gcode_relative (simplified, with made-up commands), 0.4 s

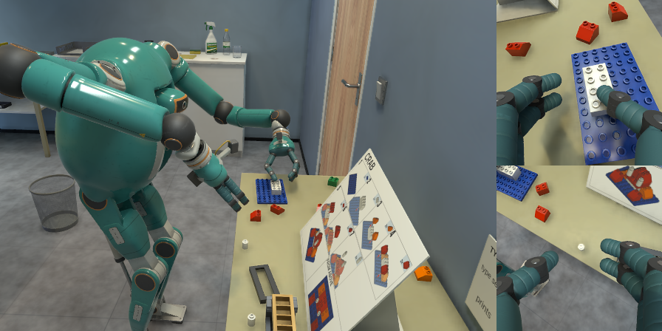R 428 -398 974, 39 43 -81, 64 -76 -9, 43, tips 0 -31 146, 12 30 147, -12 30 147. L 526 -22 850, 13 -80 -58, -98 -1 -20, 36, tips 0 27 145, 12 -26 147, -12 -26 147. Base. Camera 571 -1166 1422, -13 90 -43, 99 15 2

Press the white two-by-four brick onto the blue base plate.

T2 G91 G1 X0.1 Y0.2 Z-10.4 A0.0 B0.0 C0.0 S36.8
